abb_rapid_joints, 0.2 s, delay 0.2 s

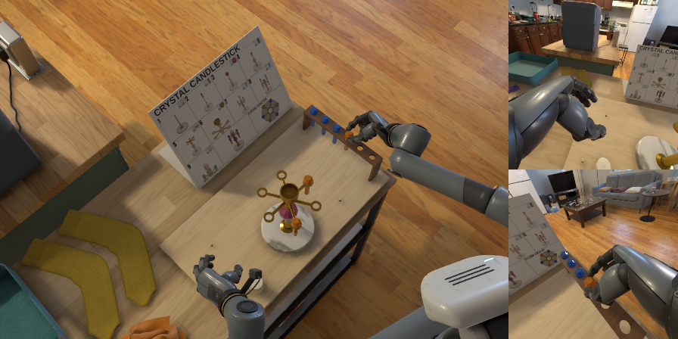R joints 15 48 -34 85 26 -30 95, 655 -314 940, 35 58 -73, 76 -63 -14, 8, tips 17 29 123, 25 64 125, 6 44 69, -13 40 61. L joints 43 79 -98 132 -19 -65 173, 467 188 1012, 47 -46 -76, -69 -72 1, 50, tips 17 -13 124, 27 -79 125, 6 -80 125, -13 -40 67. Torso joints 820. Camera 68 270 2229, 43 -20 -88, -48 -88 -4
T_ROB_R: MoveAbsJ [14.7,48.1,-34.2,84.6,26.3,-29.8,95.3], vmax, fine, tool0;
T_ROB_R: g_MoveTo 8.3;
T_ROB_R: Set_thumb [16.7,29.3,123.4];
T_ROB_R: Set_index [25.1,64.3,125.1];
T_ROB_R: Set_middle [5.6,43.8,69.2];
T_ROB_R: Set_ring [-13.2,40.2,61.2];
T_ROB_L: MoveAbsJ [42.7,79.5,-98.2,131.7,-19.2,-64.8,172.8], vmax, fine, tool0;
T_ROB_L: g_MoveTo 49.9;
T_ROB_L: Set_thumb [17.0,-13.2,123.6];
T_ROB_L: Set_index [26.5,-79.4,124.7];
T_ROB_L: Set_middle [5.6,-79.8,124.7];
T_ROB_L: Set_ring [-13.1,-40.4,66.7];
Set_torso [820.3];

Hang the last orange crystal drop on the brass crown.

T_ROB_R: MoveAbsJ [15.1,56.5,-32.1,95.9,31.5,-37.0,97.5], vmax, fine, tool0;
T_ROB_R: g_MoveTo 0.0;
T_ROB_R: Set_thumb [17.5,33.8,122.3];
T_ROB_R: Set_index [24.6,60.0,123.5];
T_ROB_R: Set_middle [5.6,43.8,66.7];
T_ROB_R: Set_ring [-13.2,41.2,59.9];
T_ROB_L: MoveAbsJ [42.7,79.4,-98.2,131.6,-19.2,-64.8,172.8], vmax, fine, tool0;
T_ROB_L: g_MoveTo 50.0;
T_ROB_L: Set_index [26.1,-79.6,124.7];
T_ROB_L: Set_ring [-13.3,-40.4,66.8];
